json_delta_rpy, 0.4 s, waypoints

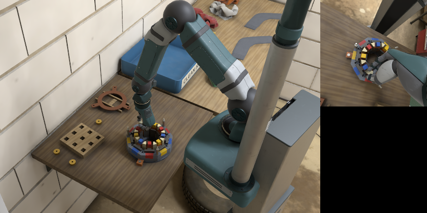R 473 51 100, 55 -8 -83, -83 8 -55, 7, tips 15 34 124, 24 56 126, 6 55 125. Base. Camera -300 812 1214, 48 -55 -68, -72 -70 5

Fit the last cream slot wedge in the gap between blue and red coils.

{"arm": {"position": {"x": -0.3, "y": 0.0, "z": 0.5}, "grip": 0.12, "thumb": {"thumb_x": 0.0, "thumb_y": -3.0, "thumb_z": 0.0}, "index": {"index_x": 0.0, "index_y": 6.0, "index_z": 0.0}, "middle": {"middle_x": 0.0, "middle_y": 7.0, "middle_z": 0.0}}, "base": {"forward": -0.1, "left": 0.0, "turn_left": 0.0}}
